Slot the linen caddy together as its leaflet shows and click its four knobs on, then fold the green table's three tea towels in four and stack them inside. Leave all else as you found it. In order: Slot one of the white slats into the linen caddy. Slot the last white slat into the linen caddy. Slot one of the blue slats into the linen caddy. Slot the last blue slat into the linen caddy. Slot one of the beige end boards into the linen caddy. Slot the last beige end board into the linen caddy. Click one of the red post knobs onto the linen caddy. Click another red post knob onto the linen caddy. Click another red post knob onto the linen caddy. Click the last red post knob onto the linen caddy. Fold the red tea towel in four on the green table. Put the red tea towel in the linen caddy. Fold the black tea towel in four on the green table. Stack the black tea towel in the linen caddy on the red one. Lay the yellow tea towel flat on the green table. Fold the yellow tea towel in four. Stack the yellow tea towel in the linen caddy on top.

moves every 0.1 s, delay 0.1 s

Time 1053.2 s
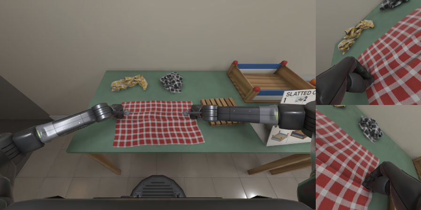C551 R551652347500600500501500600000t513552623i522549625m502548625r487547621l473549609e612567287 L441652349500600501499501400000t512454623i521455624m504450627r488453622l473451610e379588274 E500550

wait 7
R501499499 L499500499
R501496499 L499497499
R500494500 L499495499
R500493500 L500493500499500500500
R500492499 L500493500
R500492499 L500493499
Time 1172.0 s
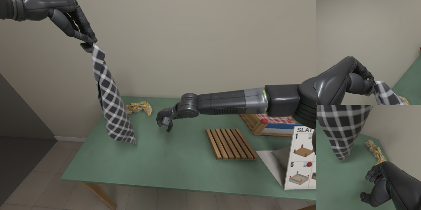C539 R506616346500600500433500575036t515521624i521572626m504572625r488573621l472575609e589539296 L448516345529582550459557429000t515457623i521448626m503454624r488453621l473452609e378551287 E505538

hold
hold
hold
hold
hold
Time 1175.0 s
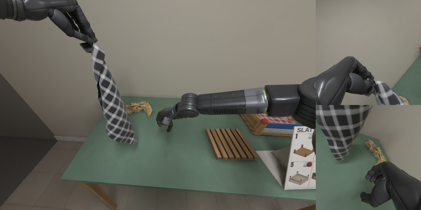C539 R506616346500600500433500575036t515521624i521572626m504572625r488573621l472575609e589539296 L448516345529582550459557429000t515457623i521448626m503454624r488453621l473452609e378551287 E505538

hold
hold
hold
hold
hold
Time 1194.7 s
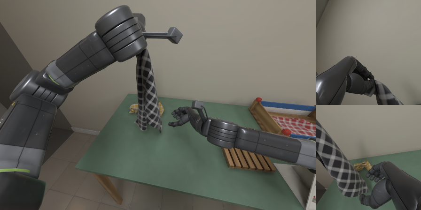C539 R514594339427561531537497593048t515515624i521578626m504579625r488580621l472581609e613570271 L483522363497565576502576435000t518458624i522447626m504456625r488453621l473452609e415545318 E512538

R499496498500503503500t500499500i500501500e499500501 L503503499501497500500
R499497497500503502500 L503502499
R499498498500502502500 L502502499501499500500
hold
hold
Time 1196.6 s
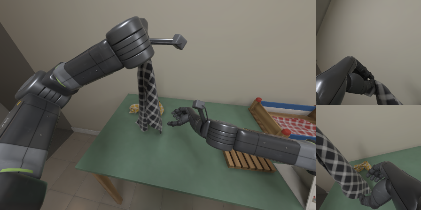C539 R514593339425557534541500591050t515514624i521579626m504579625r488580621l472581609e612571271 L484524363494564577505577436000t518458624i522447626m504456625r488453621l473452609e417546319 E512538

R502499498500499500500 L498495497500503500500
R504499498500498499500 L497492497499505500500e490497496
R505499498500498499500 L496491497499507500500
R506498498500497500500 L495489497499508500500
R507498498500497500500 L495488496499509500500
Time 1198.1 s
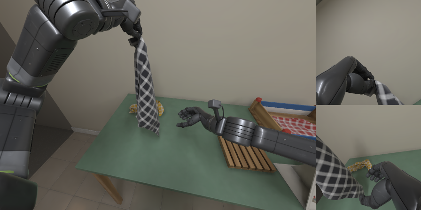C539 R523594338423559524529500596050t515514624i521579626m504579625r488580621l472581609e620567262 L481514360523568569477573436000t518458624i522447626m504456625r488453621l473452609e402548312 E512538

R506499499500497500500 L498497495500510500500
R506500499500497500500 L498497495500509500500e490502493
R506500499500497499500e503493496 L499498495499509500500
R506500499500497499500e502492497 L499497495499509500500
R505500500e503492497 L499497495500509500500
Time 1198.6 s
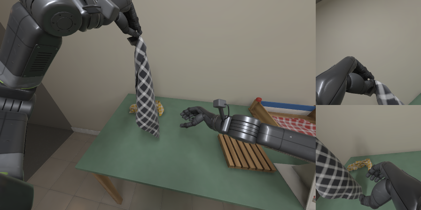C539 R526594338422560519524499597050t515514624i521579626m504579625r488580621l472581609e622564260 L480513358535569564466573440000t518458624i522447626m504456625r488453621l473452609e396550309 E512538

R505500500500497500500e502495497 L499498495500510500500
R505500499500497500500e503495496 L499498495500510500500
R505500499500497499500e502494497 L499497495500509500500
R504501499500497499500 L499499495500509500500
R504500500500497499500 L499497495500510500500
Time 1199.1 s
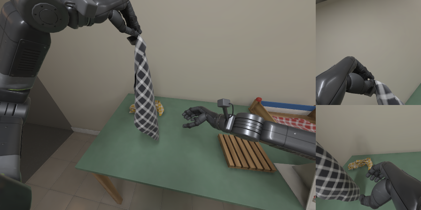C539 R528595338422561515519500598050t515514624i521579626m504579625r488580621l472581609e624561258 L480513356545569557456572446000t517458624i522448626m504456625r488453621l473452609e393552307 E512538

R504501500500497499500 L499499496499510500500
R504499500500497500500 L500498495499509500500
R504500500500497500500 L500498495500509500500
R503500500500497499500 L500497494500509500500
R503501500500497499500 L500498495500509500500
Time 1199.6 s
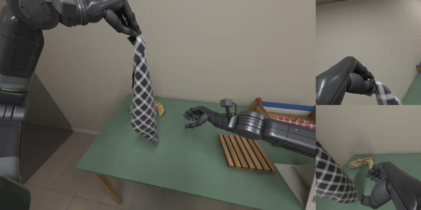C539 R531596338422561511513500599050t515514624i521579626m504579625r488580621l472581609e624559257 L480513354554570548448572454000t517458624i522448626m504456625r488453621l473452609e391555306 E512538

R503501500500497500500 L500498495500510500500
R503501501500497500500 L500499496500510501500
R503501501500497500500 L500498496500509500500
R502501501500497500500 L500498496499509500500
R503501501500497500500 L500499495499509500500
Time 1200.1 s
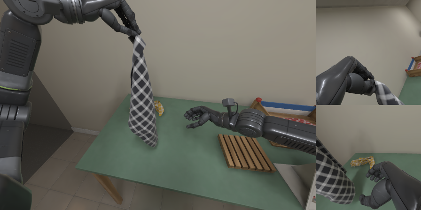C539 R532597339422562506507500600050t515514624i521579626m504579625r488580621l472581609e624555257 L480512351561570537440572464000t517458624i522448626m504456625r488453621l473452609e392557306 E512538

R503501501500497499500 L500498495500510501500
R503501502500497499500 L500498496500510501500
R503502502500497500500 L500498497500509500500
R504502503500497500500 L500499497500509500500
R504502503500497500500 L500499496500510500500
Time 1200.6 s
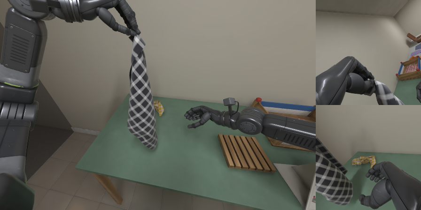C539 R533598340422562502502500600050t515514624i521579626m504579625r488580621l472581609e623553258 L480512350566571527434571474000t517458624i522448626m504456625r488453621l473452609e395558308 E512538

R503502502500497500500e498502503 L501499496500510500500
R503502502501497500500e499504502 L501499497500509501500e505498504
R502502502501497499500e500508501 L501499497500509501500
R503503503500498499500e499512503 L500498496500509500500
R503503503500497500500e500511501 L500499496500510500500
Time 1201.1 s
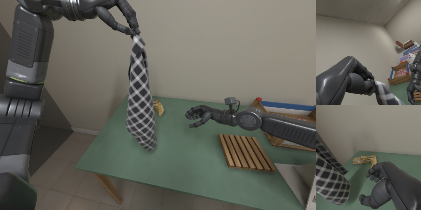C539 R535599342422563497496499600050t515514624i521579626m504579625r488580621l472581609e623555259 L481512348569571514430570487000t516458624i522448626m504455625r488453621l473452609e398558311 E512538

R503503504500497500500e499510502 L501499497500510501500
R502503503500497500500 L501499497500509501500
R503503504500497500500 L501499496500509500500
R503503503500497500500 L501499496500509500500
R503503503500497500500 L501500496500510501500
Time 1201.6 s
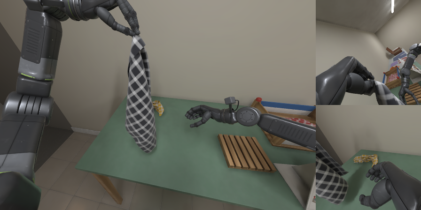C539 R536601344423563493491500600050t515514624i521579626m504579625r488580621l472581609e622560260 L481512346570571503429570498000t516458624i522448626m504455625r488453621l473452609e403558313 E512538

R502503504500497500500 L501499496500510501500
R502504504500497500500 L501499497500509500500
R502504504500497499500 L501500497500509500500
R502503504501498499500 L501501497500509501500
R502503504501498500500 L501500497500509501500
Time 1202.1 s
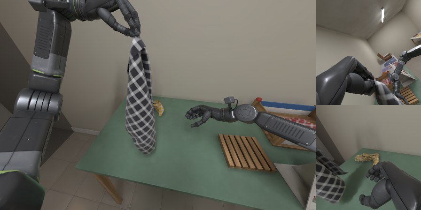C539 R538604347423563489485500599050t515514624i521579626m504579625r488580621l472581609e620565262 L481512345569572491429570510000t516458624i522449626m503455625r488453621l473452609e409557317 E512538

R503504505500497500500 L501500498500509501500
R502504505500497500500 L501500498500510500500
R502504505500497500500 L501500498500510500500
R502503505500498500500 L501501498500509501500
R501504504500498499500 L501501498501509501500
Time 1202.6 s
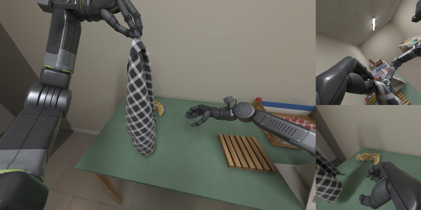C539 R539607350424564485480500598050t515514624i521579626m504579625r488580621l472581609e618569264 L482513344565572478432569524000t516458624i522449626m503455625r488453621l473452609e415555319 E512538

R501503504500497499500 L501501498500509501500
R502503504500497500500 L500501498500509500500
R502504505500498500500 L500504499500509500500
R500504504500498500500 L501509499500509500500
R500502504501498500500 L501513499500507501500
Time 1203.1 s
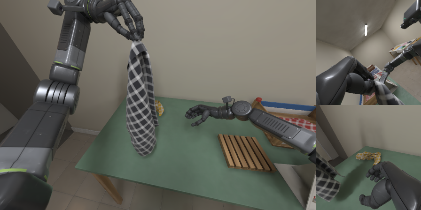C539 R540609353426564481476500597050t515514624i521579626m504579625r488580621l472581609e616572267 L482515343560573468436568535000t516458624i522449626m503454625r488453621l473452609e422552321 E512538

R501502503500498500500 L500513499500505501500
R500501501 L499510499500504500500
hold
R500499499
L500499498
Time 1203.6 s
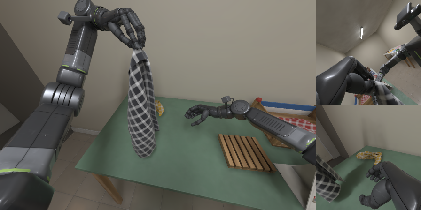C539 R540610354426564479473500596050t515514624i521579626m504579625r488580621l472581609e614573269 L482520343557573463438568539000t516458624i522449626m503454626r488453621l473452609e424555321 E512538

hold
hold
hold
hold
hold
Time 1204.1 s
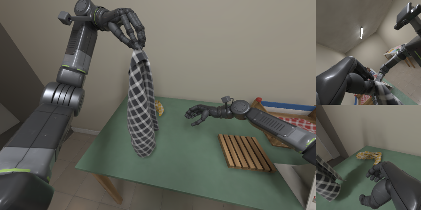C539 R540610354426564479473500596050t515514624i521579626m504579625r488580621l472581609e614573269 L482520344557573463438568539000t516458624i522449626m503454626r488453621l473452609e424555322 E512538

hold
hold
hold
hold
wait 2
R497500499
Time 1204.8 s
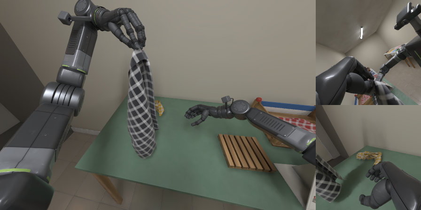C539 R540610354426564479473500596050t515514624i521579626m504579625r488580621l472581609e614573269 L482520344557573463438568539000t516458624i522449626m503454626r488453621l473452609e424555322 E512538

R493502498i500499500
R489505497500500501500
R486507497499500502500t500501500r500499500l500499500
R482508498499501502500m500499500
R481508498498501502500e493504506
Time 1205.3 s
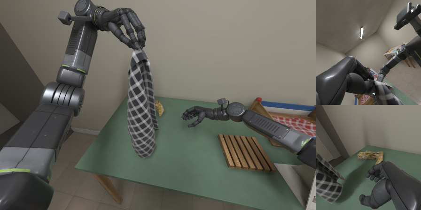C539 R535613354425562479474500596049t515515624i521579626m504579625r488579621l472581609e613575270 L482520344557573463438568539000t516458624i522449626m503454626r488453621l473452609e424555322 E512538

R481509498498501502500i500499500e492502508
R481509498499501502500r500499500l500499500
R480508498499501502500t500505500i500497500m500499500
R480508498499501502500t500502500i500499500r500499500l500499500
R480507498499501502500t500504500i500498500m500498500r500499500
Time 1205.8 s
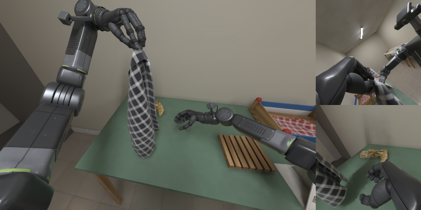C539 R525618353422559479475502597045t515517624i521577626m504578625r488578621l472580609e609577273 L482520344557573463438568539000t516458624i522449626m503454626r488453621l473452609e424555322 E512538

R481507498498501502500t499500500m500499500r500499500l500499500
R480507498t500499500i499500500
R480508499499500502500
R480508499i500501500
R481507500499501501500
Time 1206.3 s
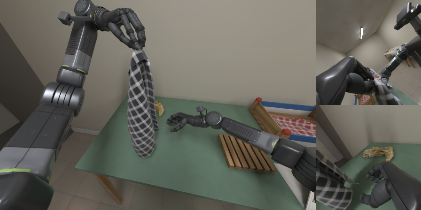C539 R515622353420556478476504597044t515518624i521576626m504576625r488577621l472579609e604581277 L482520344557573463438568539000t516458624i522449626m503454626r488453621l473452609e424555322 E512538

R480506499
R479505499500500501500
R479504498500500501500e488500509
R480502497
R481500496
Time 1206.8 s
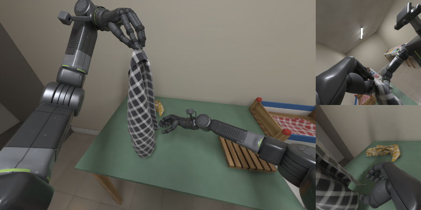C539 R503626353419554477476505597044t515517624i521577626m504576625r488577621l472579609e598583281 L482520344557573463438568539000t516458624i522449626m503454626r488453621l473452609e424555322 E512538

R483500496
R487500497
R490499497
hold
hold
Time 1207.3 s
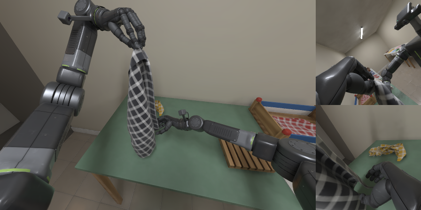C539 R496626352419554478476505597044t515517624i521577626m504576625r488577621l472579609e594581284 L482520344557573463438568539000t516458624i522449626m503454626r488453621l473452609e425554322 E512538

R501499498
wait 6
Rt500505500i500494500m500495500r500495500l500495500
hold
Ri500494500m500495500r500495500l500495500
Rt500504500i500494500m500495500r500495500l500495500
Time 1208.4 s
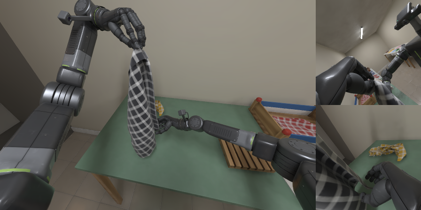C539 R496626352419554478476505597036t515521624i521571626m504572625r488573621l472574609e594581284 L482520344557573463438568539000t516458624i522449626m503454626r488453621l473452609e425555322 E512538

Ri500494500m500495500r500495500l500495500
Rt500503500i500494500m500495500r500495500l500495500
Rt500503500i500494500m500495500r500495500l500495500
Rt500504500i500494500m500495500r500495500l500495500
Ri500494500m500495500r500495500l501495500
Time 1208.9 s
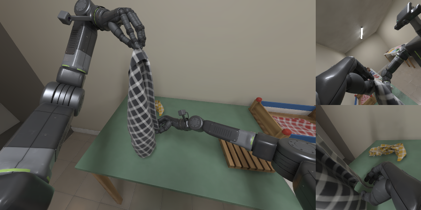C539 R496626352419554478476505597023t515525624i521563626m504565625r488566621l472567609e594581284 L482520344557573463438568539000t516458624i522449626m503454626r488453621l473452609e425555322 E512538

Rt499504500i500494500m500495500r500495500l501495500
Rt499504500i500494500m500495500r500495500l500495500
Rt500504500i500493500m500494500r500495500l500495500
Rt500505500i500494499m500494500r500495500l500495500
Rt500505500i500493498m500494499r500495500l500495500
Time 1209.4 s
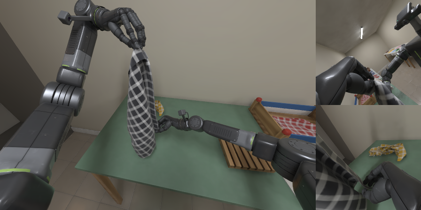C539 R496626352419554478476505597009t515531624i521554626m504557626r488558622l472559609e594581284 L482520344557573463438568539000t516458624i522449626m503454626r488453621l473452609e425555322 E512538

Rt500505500i500494498m500494499r500495500l500495500
Rt500505500m500495500r500495500l500495500
Rt500505500m500495500r500495500l500495500
Rt500506500m500495500r500495500l500495500
Rr500496500
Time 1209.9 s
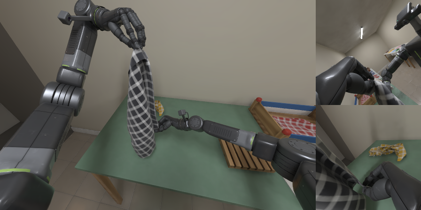C539 R496626352419554478476505597000t515535625i522549625m503550626r488550622l472551609e594581284 L482520344557573463438568539000t516458624i522449626m503454626r488453621l473452609e425555322 E512538

Rt501509497i499497499m501497498
Rt501516495i499493498m501495497
Rt502520493i498490497m501494497
hold
hold
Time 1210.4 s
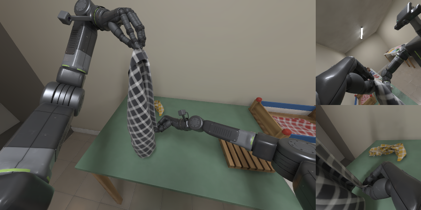C539 R496626352419554478476505597000t515537625i521549625m504549626r488547622l472549609e594581284 L482520344557573463438568539000t516458624i522449626m503454626r488453621l473452609e425555322 E512538

hold
hold
hold
hold
hold
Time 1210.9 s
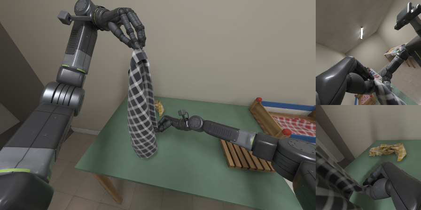C539 R496626352419554478476505597000t515536625i520549625m504549626r488547622l472549609e594581284 L482520344557573463438568539000t516458624i522449626m503454626r488453621l473452609e425555322 E512538

hold
hold
hold
hold
hold
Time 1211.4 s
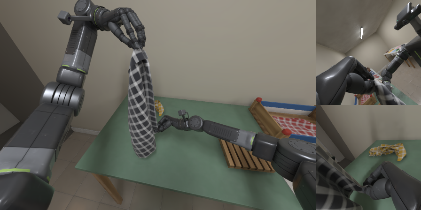C539 R496626352419554478476505597000t515536625i520549625m504549626r488547622l472549609e594581284 L482520344557573463438568539000t516458624i522449626m503454626r488453621l473452609e425555322 E512538

hold
hold
hold
hold
hold
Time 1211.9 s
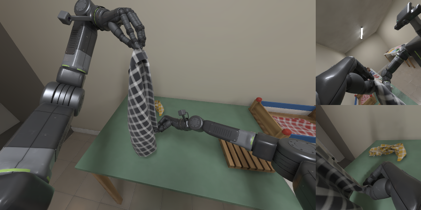C539 R496626352419554478476505597000t515536625i520549625m504549626r488547622l472549609e594581284 L482520344557573463438568539000t516458624i522449626m503454626r488453621l473452609e425555322 E512538

hold
hold
hold
hold
hold
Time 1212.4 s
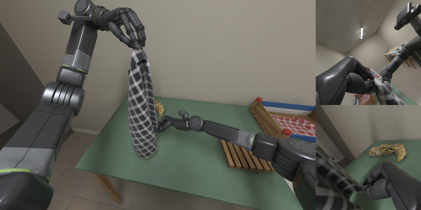C539 R496626352419554478476505597000t515536625i520549625m504549626r488547622l472549609e594581284 L482520344557573463438568539000t516458624i522449626m503454626r488453621l473452609e425555322 E512538

hold
hold
hold
hold
hold
